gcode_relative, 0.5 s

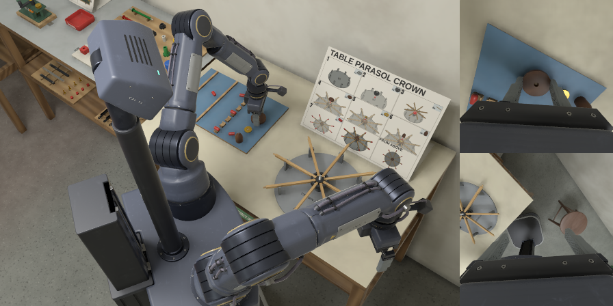R 404 -261 332, 0 0 -100, -15 -99 0, 110. L 402 446 29, 0 0 -100, -59 -81 0, 51. Base. Camera 3 -648 1364, 15 59 -80, 94 -34 -8

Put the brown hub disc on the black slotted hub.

T1 G91 G1 X-0.1 Y0.1 Z0.1
T2 G91 G1 X7.9 Y-37.2 Z76.3 A0.0 B0.0 C0.0 S45.2
